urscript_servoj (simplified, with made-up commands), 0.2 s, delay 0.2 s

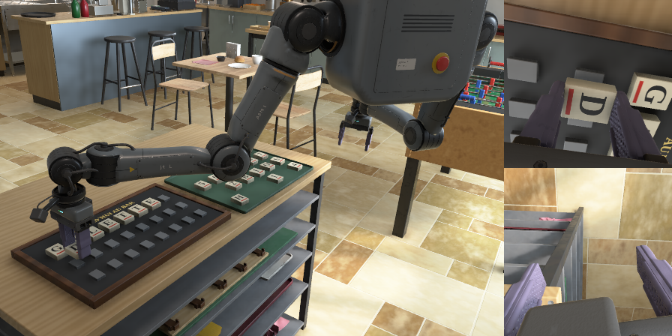R joints 11 1 0 89 10 -96 32, 508 -264 58, 7 0 -100, -67 -74 -5, 94. L joints 0 22 87 75 8 -97 -150, 53 764 64, 1 -1 -100, 82 58 0, 46. Torso joints 559. Base. Camera -928 718 688, 85 -33 -41, -34 -94 5
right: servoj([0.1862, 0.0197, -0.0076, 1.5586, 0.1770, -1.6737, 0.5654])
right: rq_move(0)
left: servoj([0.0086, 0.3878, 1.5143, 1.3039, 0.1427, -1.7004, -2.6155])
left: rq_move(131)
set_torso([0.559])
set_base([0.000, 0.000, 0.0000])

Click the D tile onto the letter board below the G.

right: servoj([0.1863, 0.0204, -0.0085, 1.5584, 0.1772, -1.6736, 0.5661])
left: servoj([0.0095, 0.3997, 1.5251, 1.2477, 0.1334, -1.6489, -2.6147])
left: rq_move(158)
set_base([0.000, 0.000, -0.0001])
